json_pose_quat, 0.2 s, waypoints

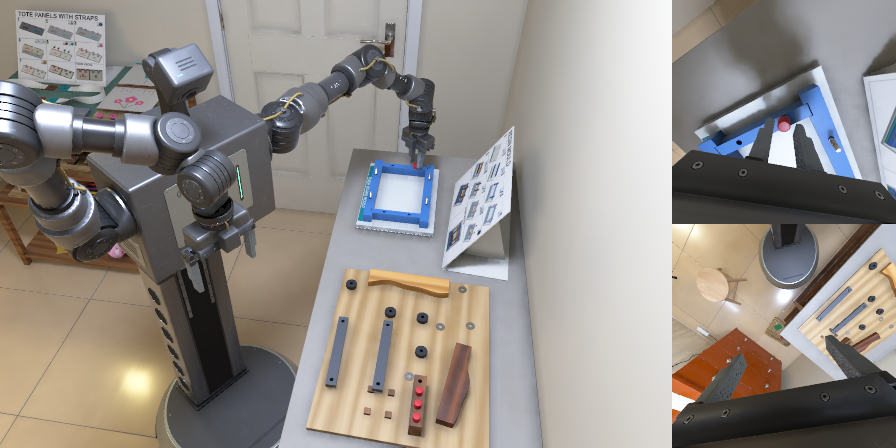R 364 -130 495, 0 0 -100, 0 100 0, 110. L 76 838 77, 0 0 -100, 99 -11 0, 27. Base. Camera 1043 -508 1282, -53 52 -67, 71 70 -1
{"right": {"position": [0.364, -0.130, 0.495], "rotation": [0.000, 0.000, -1.000, 0.000], "gripper": 0.110}, "left": {"position": [0.076, 0.838, 0.077], "rotation": [0.000, -0.744, -0.668, -0.001], "gripper": 0.027}, "base": [0.000, 0.000, 0.000]}

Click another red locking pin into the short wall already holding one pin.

{"left": {"position": [0.090, 0.823, 0.097], "rotation": [-0.001, -0.746, -0.666, 0.003]}}
